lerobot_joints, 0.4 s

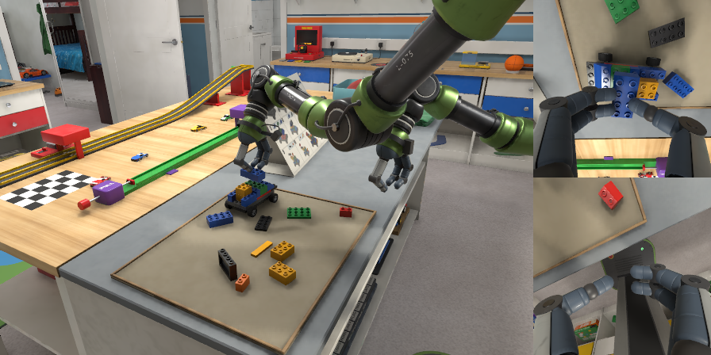R joints -36 -16 132 27 -86 140, 303 1 118, 0 0 -100, -14 -99 0, 21, tips 0 -19 130, 12 18 131, -12 18 131. L joints -18 35 65 -40 -111 -77, 646 105 111, 4 -1 -100, -9 100 -1, 14, tips 0 16 130, 12 -15 131, -12 -15 131. Torso joints 616. Base. Camera -46 802 533, 62 -67 -41, -74 -67 -3
{"right_j1.pos": -36.1, "right_j2.pos": -15.5, "right_j3.pos": 131.6, "right_j4.pos": 27.2, "right_j5.pos": -86.3, "right_j6.pos": 139.7, "right_grip.pos": 16, "right_thumb_x.pos": 0.0, "right_thumb_y.pos": -19.3, "right_thumb_z.pos": 129.5, "right_index_x.pos": 11.5, "right_index_y.pos": 18.4, "right_index_z.pos": 130.5, "right_middle_x.pos": -11.5, "right_middle_y.pos": 18.4, "right_middle_z.pos": 130.5, "left_j1.pos": -18.1, "left_j2.pos": 35.2, "left_j3.pos": 65.0, "left_j4.pos": -39.6, "left_j5.pos": -110.7, "left_j6.pos": -77.2, "left_grip.pos": 11, "left_thumb_x.pos": 0.0, "left_thumb_y.pos": 16.4, "left_thumb_z.pos": 129.8, "left_index_x.pos": 11.5, "left_index_y.pos": -15.1, "left_index_z.pos": 131.1, "left_middle_x.pos": -11.5, "left_middle_y.pos": -15.3, "left_middle_z.pos": 130.9, "t1.pos": 615.7, "forward.pos": 0.0, "left.pos": 0.0, "turn_left.pos": 0.0}

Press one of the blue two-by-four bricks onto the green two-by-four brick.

{"right_j1.pos": -36.1, "right_j2.pos": -15.5, "right_j3.pos": 131.6, "right_j4.pos": 27.3, "right_j5.pos": -86.3, "right_j6.pos": 139.8, "right_grip.pos": 17, "right_thumb_x.pos": 0.0, "right_thumb_y.pos": -19.5, "right_thumb_z.pos": 129.6, "right_index_x.pos": 11.5, "right_index_y.pos": 19.0, "right_index_z.pos": 131.0, "right_middle_x.pos": -11.5, "right_middle_y.pos": 18.1, "right_middle_z.pos": 131.0, "left_j1.pos": -18.1, "left_j2.pos": 36.3, "left_j3.pos": 61.7, "left_j4.pos": -39.3, "left_j5.pos": -110.3, "left_j6.pos": -77.0, "left_grip.pos": 0, "left_thumb_x.pos": 0.0, "left_thumb_y.pos": 12.3, "left_thumb_z.pos": 127.5, "left_index_x.pos": 11.5, "left_index_y.pos": -12.1, "left_index_z.pos": 129.7, "left_middle_x.pos": -11.5, "left_middle_y.pos": -12.2, "left_middle_z.pos": 129.7, "t1.pos": 615.7, "forward.pos": 0.0, "left.pos": -0.1, "turn_left.pos": 0.0}
